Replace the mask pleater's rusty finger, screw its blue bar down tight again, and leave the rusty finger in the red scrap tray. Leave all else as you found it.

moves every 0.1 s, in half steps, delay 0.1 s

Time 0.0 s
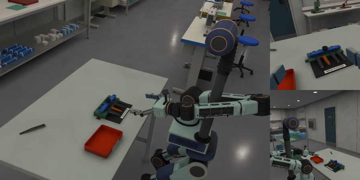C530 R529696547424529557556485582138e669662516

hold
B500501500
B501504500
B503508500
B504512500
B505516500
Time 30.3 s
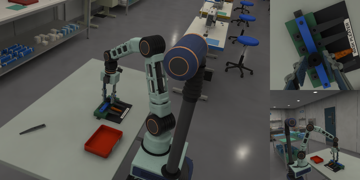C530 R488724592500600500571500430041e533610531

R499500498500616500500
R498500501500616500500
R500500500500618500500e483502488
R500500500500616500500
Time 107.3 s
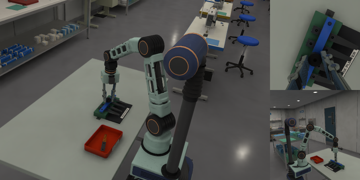C530 R488724593500600500595500532031e532610531

R500500500501550502500
R500500500501600502500
R500500500501618502500
R500500500501618502500
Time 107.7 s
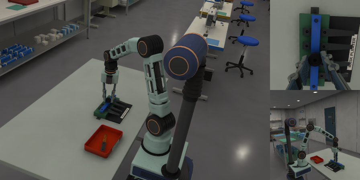C530 R488724593500600500596500474030e530610530

R500500500503618501500
R500500500503616501500
R500500500503618501500
R500500500503620501500
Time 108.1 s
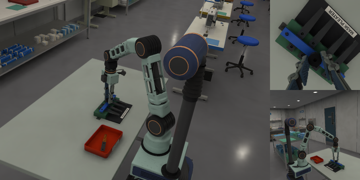C530 R488724593500600499529499404030e528611529

R500500500503616501500e483502483
R500500500504618498500
R500500500504618498500
R500500500504616498500
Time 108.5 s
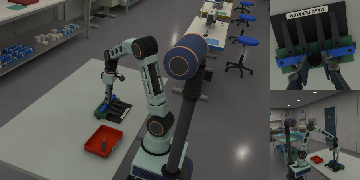C530 R488724593499600499453499412030e524611526

R500500500504616498500
R500500500504616498500
R499500498503618497500
R499500498503618497500
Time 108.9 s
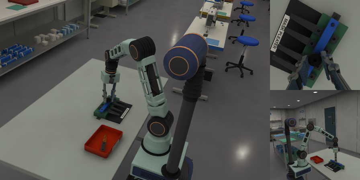C530 R488724593499600499400499493030e521612524

R499500498503618497500
R500500500501616497500
R500500500501616497500e465512481
R499500498501618497500
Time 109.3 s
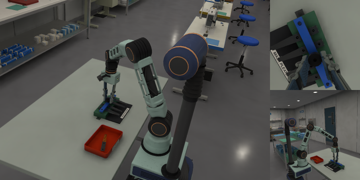C530 R488724593498600500425499566030e516613520

R499500498501616497500
R499500498499618498500
R500500500499616498500
R499500498499620498500
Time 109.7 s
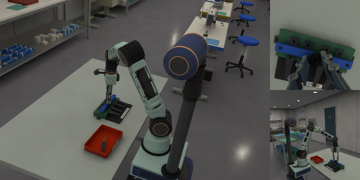C530 R488724593499600500515500599030e509617516

R499500498499618498500
R499500498499608498510
R499500498499568498500
R499500498499522498500
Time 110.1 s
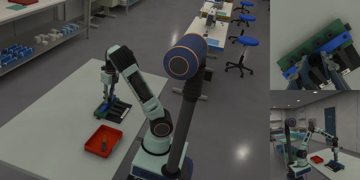C530 R487724593500600500571500570030e501621512

hold
hold
hold
hold
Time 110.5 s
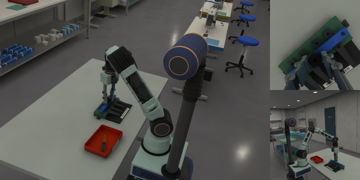C530 R487724593500600500571500570038e500622511

hold
hold
hold
R502498499498450501500
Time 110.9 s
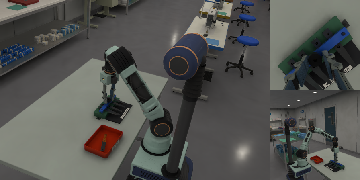C530 R487724592500600500571500570040e500622511

R501500502498400501500e537478518
R501500502498382501500
R500498500500384500500
R500498500500382500500
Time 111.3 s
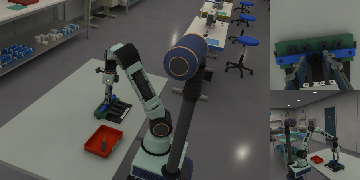C530 R487724592500600500497500600040e509617516

R501500502498384501500
R500500500497384499500
R500500500500384500500
R500500500500384500500
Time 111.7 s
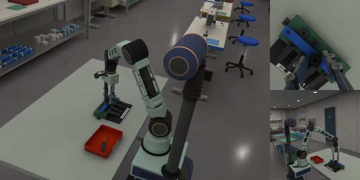C530 R487724593500600500421500561040e516613520

R500500500500382500500
R500500500500384500500
R500498500497382499500
R500500500497384499500
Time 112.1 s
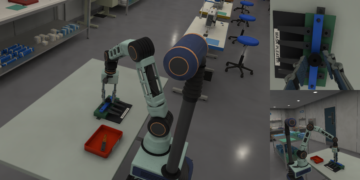C530 R487724593500600500406500466040e522612524

R500500500500386500500
R502500499500384500500e511496506
R500500500499382498500
R498500501499384498500
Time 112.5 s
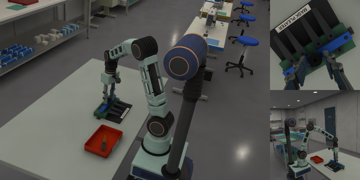C530 R487724592500600500467500405040e525611526

R501500502500384500500
R502500499498384501500
R500500500499382498500
R498500501500384500500
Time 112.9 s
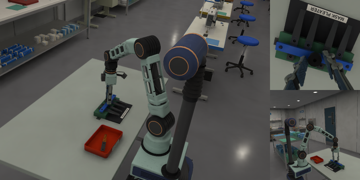C530 R488724593500600500543500410040e528610528

R500500500500384500500
R502500499500384500500
R500500500499384498500
R500500500499384498500
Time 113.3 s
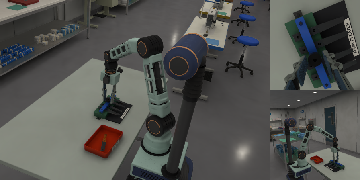C530 R488724593500600500599500488040e531610530

R500500500498392501460
R500500500498428501500
R500500500500468500500
hold
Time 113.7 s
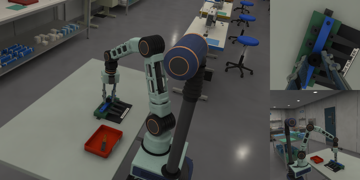C530 R488724593500600500595500532031e532610531

R500500500
hold
hold
hold
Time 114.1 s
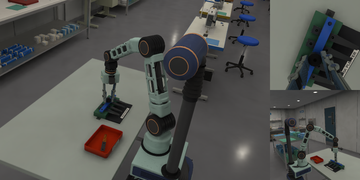C530 R488724593500600500595500532030e532610531

hold
R500500500500550500500
R500500500500600500500
R500500500500614500500
R500500500500616500500e483500488
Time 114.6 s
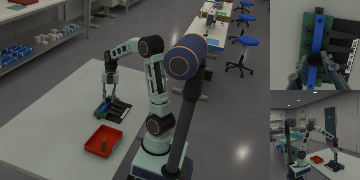C530 R488724593500600500597500474030e531610530

R500500500502618499500
R500500500502616499500
R500500500503620501500
R500500500502618499500
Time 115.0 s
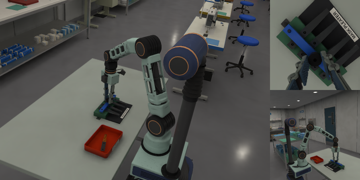C530 R488724593500600500539500408030e528611528

R500500500502616499500
R500500500502616499500
R500500500502620499500
R500500500502616499500
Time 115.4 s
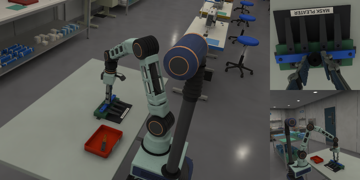C530 R488724593500600499463499407030e525611526

R500500500502618499500
R499500498504618498500
R499500498504620498500e476506481
R499500498502618499500
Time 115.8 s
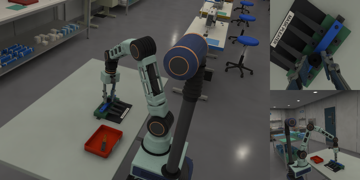C530 R488724593499600499402499482030e521612524

R499500498501616497500
R499500498501618497500
R499500498501616497500
R499500498501616497500
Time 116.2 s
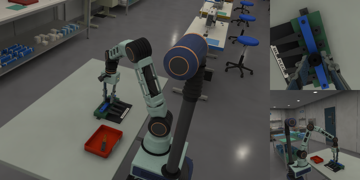C530 R488724593499600499424499565030e516613520

R499500498501618497500
R499500498501618497500e456520476
R499500498501618497500
R499500498501618497500
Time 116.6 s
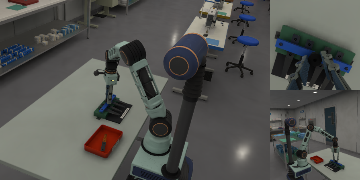C530 R488724593499600500493500600030e508617516

R499500498499618498500
R499500498499610498510
R499500498499566498500
R499500498499522498500
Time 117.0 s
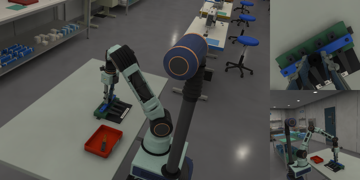C530 R487724593499600500568500573033e501622512

hold
R500498500500500500500
hold
hold
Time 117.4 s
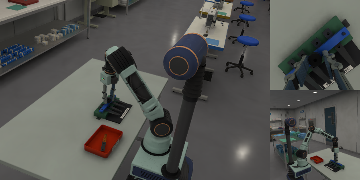C530 R487724592500600500571500570041e500622511

hold
hold
R500500500500450500500
R500500500499400498500
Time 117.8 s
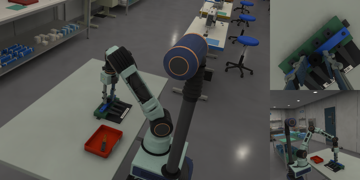C530 R487724593500600500568500573041e502621512

R503500501497384499500
R501500502498384501500
R500498500498384501500
R500498500500384500500
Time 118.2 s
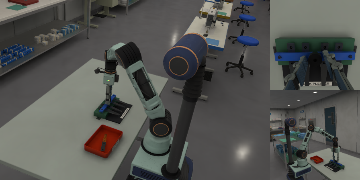C530 R488724593500600500487500599041e511616518

R498500501500382500500
R500500500498384501500
R500500500498382501500
R500500500500384500500
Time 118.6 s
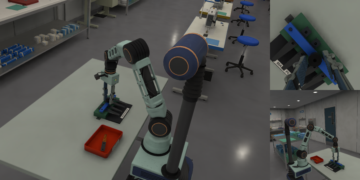C530 R488724593500600500414500552041e518613522

R500500500500384500500e516496510
R500500500499386498500
R500500500499384498500
R500500500498382501500
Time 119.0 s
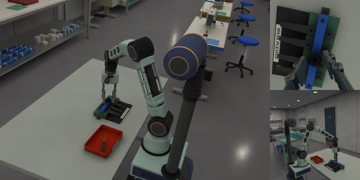C530 R488724593500600500406501466041e522612524

R500500500498384501500
R500500500499384498500
R500500500499384498500
R500500500500382500500
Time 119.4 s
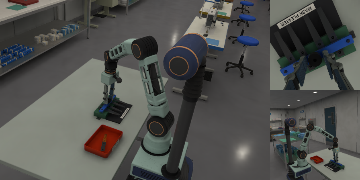C530 R488724593501600500468500405041e526611527

R500498500498384501500
R500498500500384500500
R500500500500382500500
R502502499500382500500
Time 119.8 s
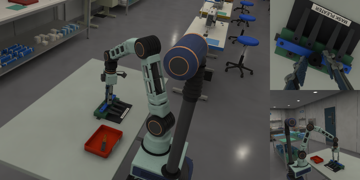C530 R488724593500600500563500422041e529610529

R500500500499384498500
R500500500499384498500
R500500500498384501500
R500500500498392501460
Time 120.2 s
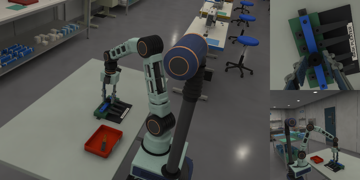C530 R488724593500600500600500499041e532610531

R500500500500428500500
R500500500500470500500e496500495
R500500500500492500500
hold
